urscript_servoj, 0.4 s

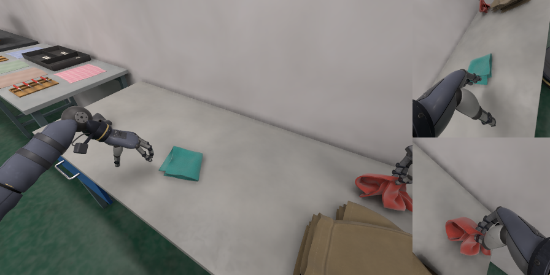R joints 87 95 -97 96 68 -48 37, 465 -604 918, 0 0 -100, 90 -44 0, 5, tips 16 36 125, 22 56 126, 4 56 126, -12 49 122, -28 51 109. L joints 50 48 -42 84 92 -79 -53, 559 260 893, 0 0 -100, -26 96 0, 96, tips 15 11 124, 21 -102 126, 4 -105 125, -13 -105 121, -28 -102 104. Torso joints 669. Base. Head 0 42. Camera 134 0 1388, 74 0 -67, 0 -100 0
servoj([1.5229, 1.6644, -1.6993, 1.6764, 1.1813, -0.8414, 0.6449]) # right
rq_move(242) # right
set_thumb([0.016, 0.036, 0.125]) # right
set_index([0.022, 0.056, 0.126]) # right
set_middle([0.004, 0.056, 0.126]) # right
set_ring([-0.012, 0.049, 0.122]) # right
set_little([-0.028, 0.051, 0.109]) # right
servoj([0.8794, 0.8412, -0.7389, 1.4609, 1.6047, -1.3779, -0.9198]) # left
rq_move(0) # left
set_thumb([0.015, 0.011, 0.124]) # left
set_index([0.021, -0.102, 0.126]) # left
set_middle([0.004, -0.105, 0.125]) # left
set_ring([-0.013, -0.105, 0.121]) # left
set_little([-0.028, -0.102, 0.104]) # left
set_torso([0.669])
set_base([0.000, 0.000, 0.0000])
set_head([-0.0005, 0.7315])

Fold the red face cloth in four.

servoj([1.6062, 1.6400, -1.5222, 1.6393, 1.3223, -1.0555, 0.4261]) # right
rq_move(255) # right
set_thumb([0.016, 0.052, 0.119]) # right
set_index([0.021, 0.047, 0.123]) # right
set_middle([0.004, 0.050, 0.123]) # right
set_index([0.021, -0.104, 0.124]) # left
set_middle([0.004, -0.104, 0.125]) # left
set_little([-0.028, -0.103, 0.103]) # left
set_base([0.000, 0.000, 0.0002])
